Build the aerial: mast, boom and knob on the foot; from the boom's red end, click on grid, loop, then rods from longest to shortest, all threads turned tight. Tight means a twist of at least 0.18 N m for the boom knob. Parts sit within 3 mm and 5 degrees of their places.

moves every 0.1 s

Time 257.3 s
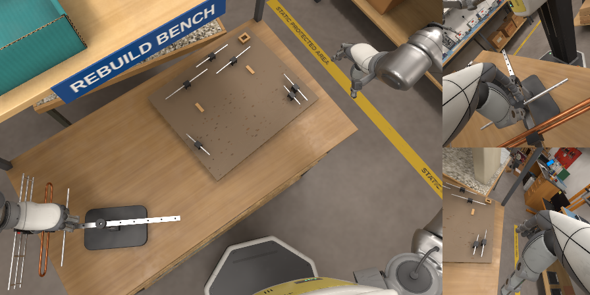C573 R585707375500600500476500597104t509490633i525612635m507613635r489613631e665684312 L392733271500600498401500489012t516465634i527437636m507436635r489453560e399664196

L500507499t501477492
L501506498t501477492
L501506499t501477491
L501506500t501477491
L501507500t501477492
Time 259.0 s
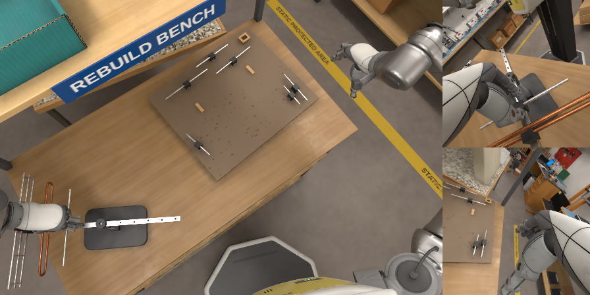C573 R585707375500600500476500597104t509490633i525612635m507613635r489613631e665684312 L392736271501600498401500490012t516465634i526437636m506436635r489453560e398665197

L501496499t501488497i499507498m500506498
L501498499t500500501i500501500m500501500
L501499499t500501500i500499500m500499500
hold
L501495499t500500499i500499499m500499499
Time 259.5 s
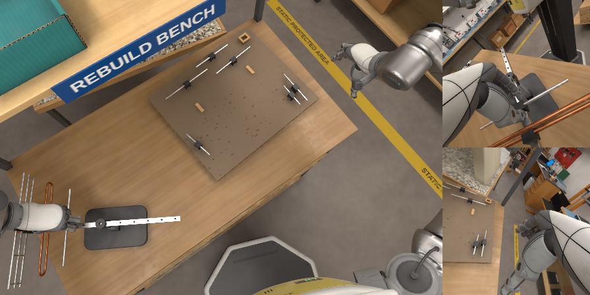C573 R585707375500600500476500597104t509490633i525612635m507613635r489613631e665684312 L392736271500600498401500489016t516468635i526435636m506434636r489453560e398665197

L501488499i500499500m500499500
L503480502500498500500t499504500i500495500m500495500
L506474506500496500500t499504500i500494500r500502505
L510477514500493500500t500502500
L516487524500489500500m501499500r500501506
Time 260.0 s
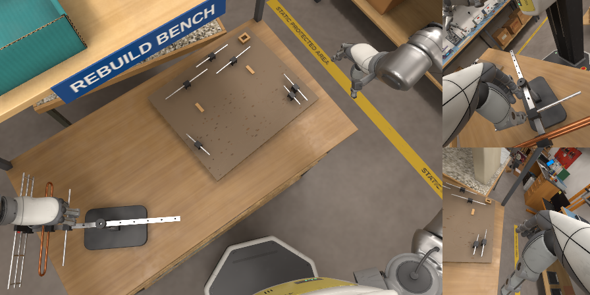C573 R585707375500600500476500597104t509490633i525612635m507613635r489613631e665684312 L394726276500600498402500482025t515471634i526429635m506429636r489455565e399663196

L520498532500485500500r500501506
L523505536500482500500
L525507538501481500500r500501504
L525508538501481500500r500501502
L525508538502480500500
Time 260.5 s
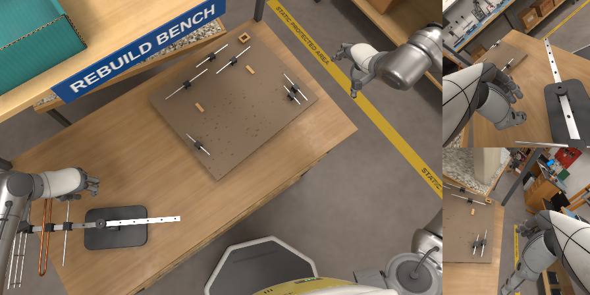C573 R585707375500600500476500597104t509490633i525612635m507613635r489613631e665684312 L406729295501600497413499451025t515470634i526429635m507429636r489456571e397665203

L525508539502480501500
L525508539502481501500
L525508539501481500500
L525509538501480500500e499503524
L525509538502480501500e500501525
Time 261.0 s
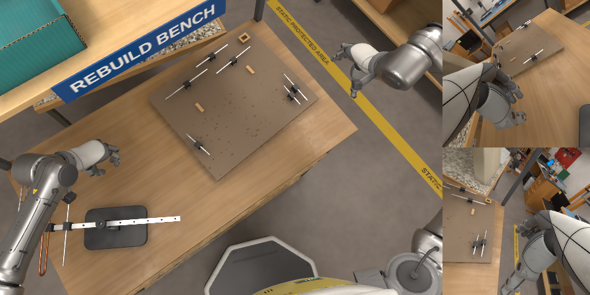C573 R585707375500600500476500597104t509490633i525612635m507613635r489613631e665684312 L417733314501600497432499427025t515470634i526429635m507429636r489457571e396667213

L525508538502481501500
L525508538502481501500
L525509539502480501500
L525509539502480500500
L525508539502481500500
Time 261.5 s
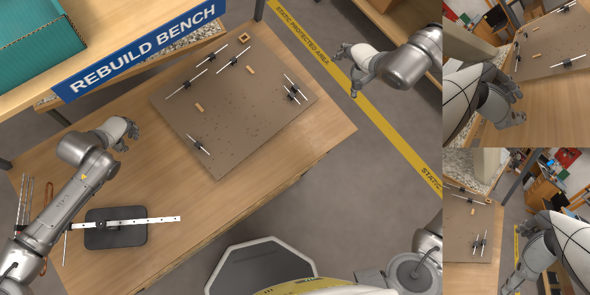C573 R585707375500600500476500597104t509490633i525612635m507613635r489613631e665684312 L430738336502600498465499406025t515470634i526429635m507429636r489457571e397669228

L525508539502481501500
L525509539501481501500
L524509538501480501500e513512545
L524509538501480501500e516513546
L525508539502480501500e519515547
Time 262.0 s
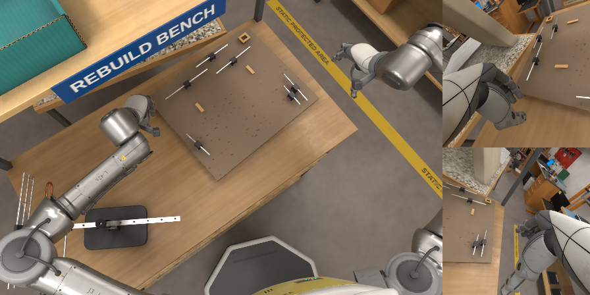C573 R585707375500600500476500597104t509490633i525612635m507613635r489613631e665684312 L443743357501600499499499400025t515470634i526429635m507429636r489457571e403674250

L525509539501481501500e522516547
L524509539501481501500e528515550
L524509539501481502500
L524509538501481502500
L524509538501480501500
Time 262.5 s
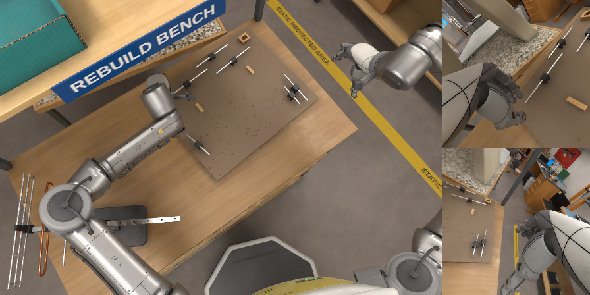C573 R586707375500600500476500597104t509490633i525612635m507613635r489613631e665684312 L455748378501600499533499406025t515470634i526429635m507429636r489457571e417681274

L524509538501480501500
L524509538501481501500
L523508538501481501500e554514542
L520507532501483502500e552510535
L515505523501488502500
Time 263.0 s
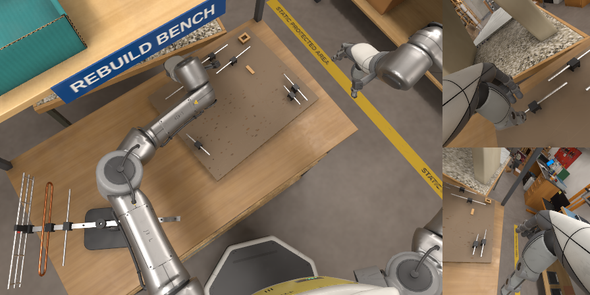C573 R586707375500600500476500597104t509490633i525612635m507613635r489613631e665684312 L466752397501600499561499421025t515470634i526429635m507429636r489457571e440687294

L509503512501493501500
L503500504
hold
L499499499
hold
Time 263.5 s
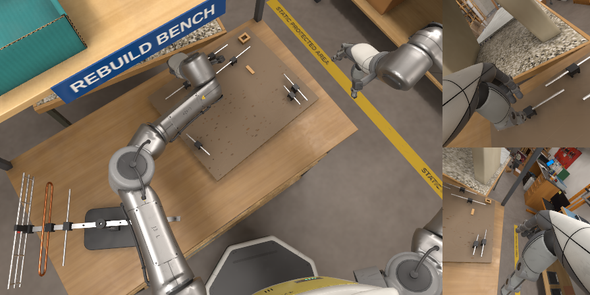C573 R586707375500600500476500597104t509490633i525612635m507613635r489613631e665684312 L468753399500600500565500424025t515470634i526429635m507429636r489457571e446688298

L499503500
L497511500
L496518500
L497520499
L499519498
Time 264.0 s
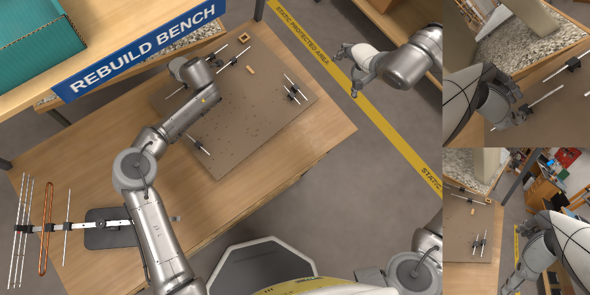C573 R586707375500600500476500597104t509490633i525612635m507613635r489613631e665684312 L467760400500600500564500424025t515470634i526429635m507429636r489457571e447693298

L499514498
L499509498
L499504498
hold
L500499499
hold
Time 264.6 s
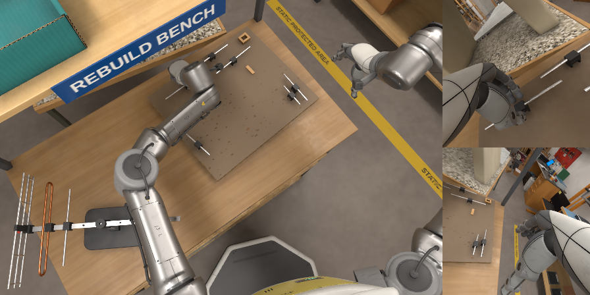C573 R586707375500600500476500597104t509490633i525612635m507613635r489613631e665684312 L467764400500600500565500424025t515470634i526429635m507429636r489457571e447696298

Lt501496500i500503500m500504500
Lt501495500i500505500m500506500
Lt501495500
Lt501496500i499505500m500506500
Lt500501500i499505500m500501500
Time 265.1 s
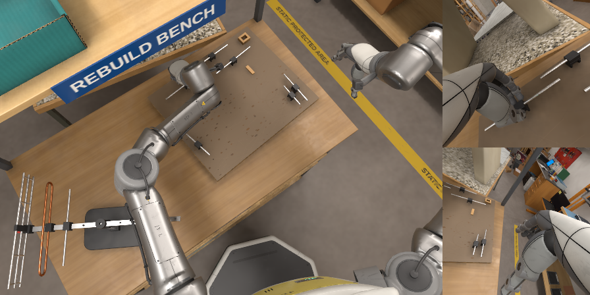C573 R586707375500600500476500597104t509490633i525612635m507613635r489613631e665684312 L467764400500600500564500424016t516466635i526434636m507435636r489457571e448696298

Lt500499500i500501500m500502499
Lt501489497i499503499m499505498r500500499
Lt502479493i499506497m499509496r500500497
Lt503474490i498511496m499512494
Lt502476491r500500497
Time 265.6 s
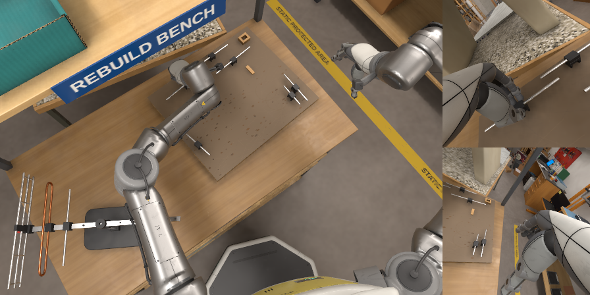C573 R586707375500600500476500597104t509490633i525612635m507613635r489613631e665684312 L467764400500600500564500424012t516464634i526435635m507436636r489457569e447696298

L500497498t502477492i498512496m499513494r500500497
L500492498t502477492r500500497
L498484496500501500500t502477492r500500497
L495475491500504500500t502476491m500512495r500499497e488483495
L490472481500508500500t502476491r500499497
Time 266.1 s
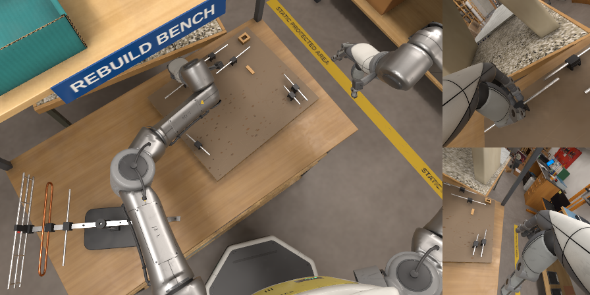C573 R586707375500600500476500597104t509490633i525612635m507613635r489613631e665684312 L467760399500600500564500423012t516464634i525435635m506436635r489456565e445692297

L485476471500513500500t502476491r500499497
L481484463500517500500t501476491
L479488460500519499500t501476491r500499498
L479488459499520499500t501476491
L479488459499520499500t501477491r500498499e462486460
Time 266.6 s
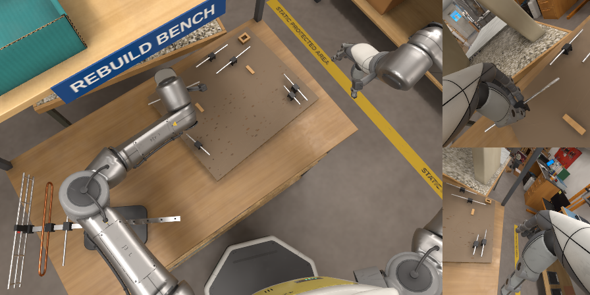C573 R586707375500600500476500597104t509490633i525612635m507613635r489613631e665684312 L458749381499600501537501407012t516464634i525435635m507436636r489455561e422683280

L479489458499520499500t501477491
L479489458499520499500t501477491
L479489459499520499500t501477492
L479489459499519499500t501477492
L479488459499519499500t501477492
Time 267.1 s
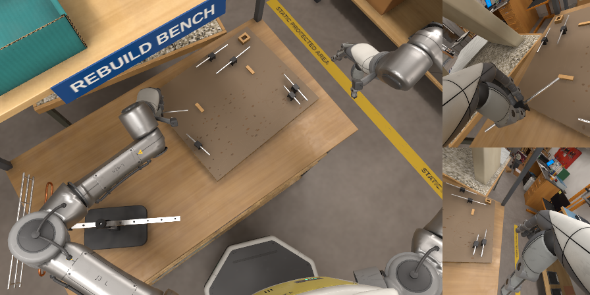C573 R586707375500600500476500597104t509490633i525612635m507613635r489613631e665684312 L447744360499600501503501400012t516464634i525435635m507436636r489453560e406677256

L479488459499520500500t501477491
L480488459499520500500t501476491e487483459
L480489459499520499500t500476491e491482462
L480488459499520499500t500477491
L480488459499520499500t500477491
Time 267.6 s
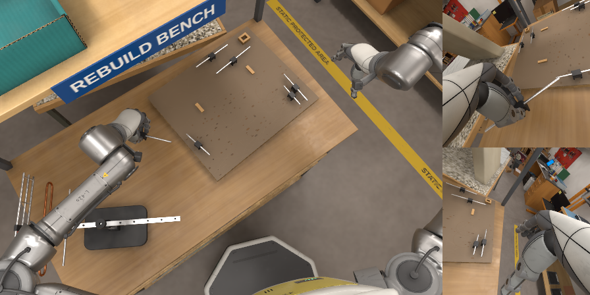C573 R586707375500600500476500597104t509490633i525612635m507613635r489613631e665684312 L437738339499600501468501405012t516464634i525435635m507436636r489453560e399668233

L480488459499520500500t500477491
L480488460499520500500t500477492
L480488459499520499500t500477492
L480488459499519499500t500477492
L480488460499519500500t500477491
